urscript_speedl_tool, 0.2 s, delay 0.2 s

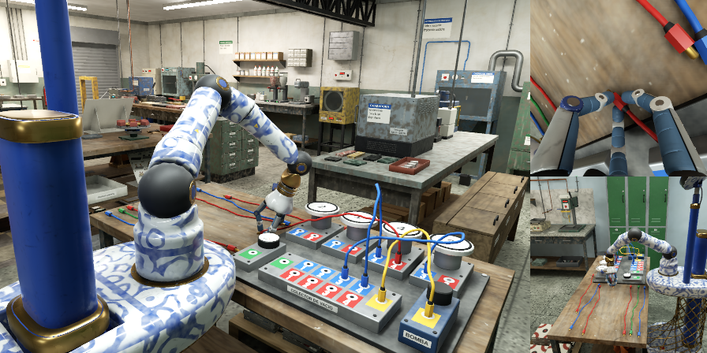R 14 485 1121, -38 92 13, 87 40 -29, 13, tips 0 -16 145, 13 6 145, -12 6 145. Base. Camera 1363, 1 26 96, 100 -3 0

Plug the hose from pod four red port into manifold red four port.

speedl(in_tool([0.000, -0.021, -0.047, 0.00, 0.00, 0.00]), a=5)
rq_move(254)
set_thumb([0.000, 0.005, -0.003])
set_index([0.000, 0.000, 0.000])
set_middle([0.006, 0.002, -0.002])
set_base([0.000, 0.000, 0.00])
